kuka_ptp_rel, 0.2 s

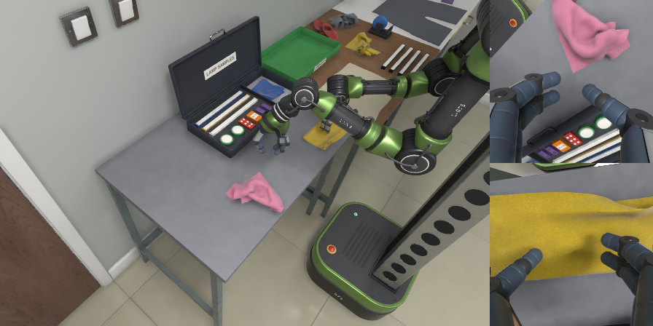R joints -38 9 76 -31 -109 -55, 419 -22 842, 0 1 -100, 2 100 1, 65, tips 0 -42 145, 12 41 147, -12 41 147. L joints 19 -3 115 -18 -76 -154, 460 384 991, 0 0 -100, 69 72 0, 24, tips 0 21 145, 12 -20 146, -12 -20 146. Torso joints 757. Base. Camera 115 1000 1761, 37 -52 -77, -77 -63 5

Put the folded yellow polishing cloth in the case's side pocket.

R: PTP_REL {A1 0.10, A2 0.03, A3 -0.31, A4 0.01, A5 0.28, A6 0.06}
R: GRIP(65.6)
L: PTP_REL {A1 -0.10, A2 0.05, A3 -0.03, A4 -0.06, A5 -0.05, A6 0.09}
L: GRIP(24.6)
